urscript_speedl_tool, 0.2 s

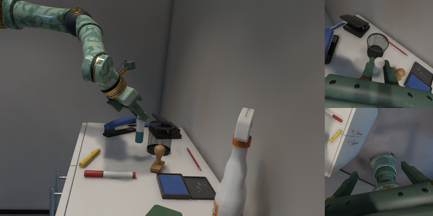R -446 75 712, 0 100 0, -58 0 -81, 110. L -37 254 892, 58 68 46, 63 -1 -78, 24. Camera 394, 3 24 97, 99 -11 0

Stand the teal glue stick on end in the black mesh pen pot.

speedl(in_tool([0.000, 0.000, 0.000, 0.00, 0.00, 0.00]), a=5) # right
rq_move(0) # right
speedl(in_tool([0.136, 0.014, -0.061, 0.00, 0.01, 0.01]), a=5) # left
rq_move(218) # left
